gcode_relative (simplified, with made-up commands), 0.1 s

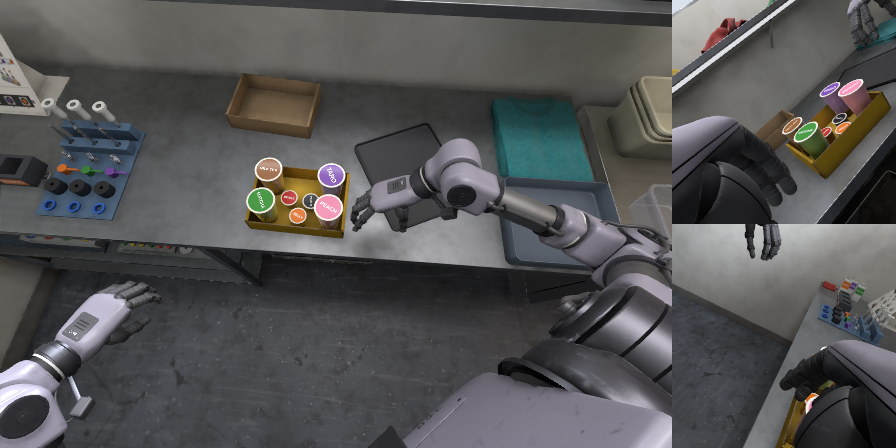R 339 -258 1053, -14 21 -97, 65 76 7, 96, tips 15 -9 124, 26 103 125, 5 103 126, -16 103 122, -39 99 105. L 467 241 1079, 15 -26 -95, -48 83 -30, 30, tips 15 -24 124, 22 -70 126, 5 -69 126, -13 -70 121, -33 -70 109. Base. Head -36 69. Camera 205 -33 1685, 29 -21 -93, -59 -81 0

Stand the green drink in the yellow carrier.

M2
